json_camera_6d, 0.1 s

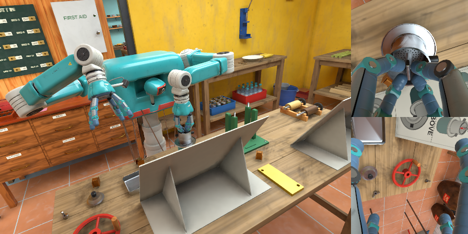R -211 10 643, 32 95 0, -26 9 -96, 126, tips 0 -73 123, 72 0 123, 0 72 123, -72 0 123. L 38 49 842, 10 89 44, 63 -40 66, 11, tips 0 11 122, 16 0 121, 0 -13 123, -12 0 123. Base. Camera 1358, -11 -90 -43
{"right": {"position": [-0.211, 0.010, 0.643], "rotation": [0.913, -0.305, -0.271, -0.257, 0.086, -0.962], "gripper": 0.126, "thumb": [0.000, -0.073, 0.123], "index": [0.072, 0.000, 0.123], "middle": [0.000, 0.072, 0.123], "ring": [-0.072, 0.000, 0.123]}, "left": {"position": [0.038, 0.049, 0.842], "rotation": [-0.767, -0.211, 0.606, 0.633, -0.402, 0.661], "gripper": 0.011, "thumb": [0.000, 0.011, 0.122], "index": [0.016, 0.000, 0.121], "middle": [0.000, -0.013, 0.123], "ring": [-0.012, 0.000, 0.123]}, "base": [0.000, 0.000, 0.000]}

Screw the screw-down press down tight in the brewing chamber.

{"right": {"position": [-0.211, 0.009, 0.643], "rotation": [0.913, -0.305, -0.271, -0.257, 0.086, -0.962], "gripper": 0.126, "thumb": [0.000, -0.073, 0.123], "index": [0.072, 0.000, 0.123], "middle": [0.000, 0.072, 0.123], "ring": [-0.072, 0.000, 0.123]}, "left": {"position": [0.038, 0.047, 0.841], "rotation": [-0.767, -0.211, 0.606, 0.633, -0.402, 0.661], "gripper": 0.020, "thumb": [0.000, 0.018, 0.122], "index": [0.021, 0.000, 0.122], "middle": [0.000, -0.018, 0.123], "ring": [-0.018, 0.000, 0.123]}, "base": [0.000, 0.000, 0.000]}
